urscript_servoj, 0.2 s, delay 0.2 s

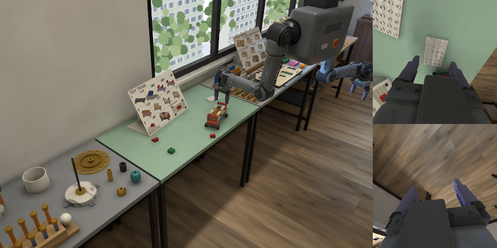R joints -3 -3 96 98 32 -96 -23, -56 -603 77, 0 0 -100, -97 26 0, 94. L joints 3 -1 5 91 -28 -94 -53, 441 235 70, 0 0 -100, -97 -24 0, 77. Torso joints 563. Base. Camera -943 1493 1080, 69 -48 -54, -57 -82 0
servoj([-0.0445, -0.0549, 1.6740, 1.7035, 0.5619, -1.6680, -0.3997]) # right
rq_move(0) # right
servoj([0.0464, -0.0257, 0.0893, 1.5845, -0.4874, -1.6386, -0.9319]) # left
rq_move(46) # left
set_torso([0.563])
set_base([0.000, 0.000, 0.0000])

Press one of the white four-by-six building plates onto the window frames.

servoj([0.0732, 0.0236, -0.0037, 1.4482, -0.4512, -1.5202, -0.8786]) # left
rq_move(78) # left
